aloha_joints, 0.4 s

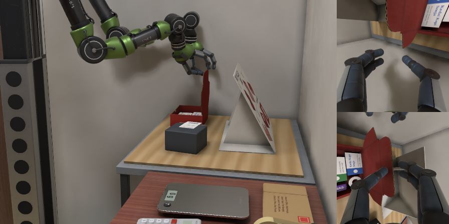R joints -20 15 97 13 -97 18, 642 5 248, 75 27 -61, 65 -14 74, 23, tips 0 -20 146, 12 20 147, -12 20 147. L joints -9 23 87 -5 -113 -5, 673 140 230, 59 -7 -80, -77 22 -59, 40, tips 0 29 146, 12 -28 146, -12 -28 147. Torso joints 818. Base. Camera 510 -1699 468, -1 97 -23, 100 1 0
[-0.156, 0.406, 1.514, -0.082, -1.972, -0.092, 0.31, 0.000, 0.029, 0.146, 0.012, -0.028, 0.146, -0.012, -0.028, 0.147, -0.343, 0.258, 1.689, 0.230, -1.690, 0.313, 0.18, 0.000, -0.020, 0.146, 0.012, 0.020, 0.147, -0.012, 0.020, 0.147, 0.818, 0.000, 0.000, 0.000]

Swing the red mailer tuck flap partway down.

[-0.156, 0.406, 1.514, -0.082, -1.972, -0.092, 0.32, 0.000, 0.029, 0.145, 0.012, -0.028, 0.147, -0.012, -0.028, 0.146, -0.344, 0.260, 1.608, 0.229, -1.611, 0.295, 0.06, 0.000, -0.010, 0.146, 0.012, 0.014, 0.147, -0.012, 0.013, 0.147, 0.818, 0.000, 0.000, 0.000]
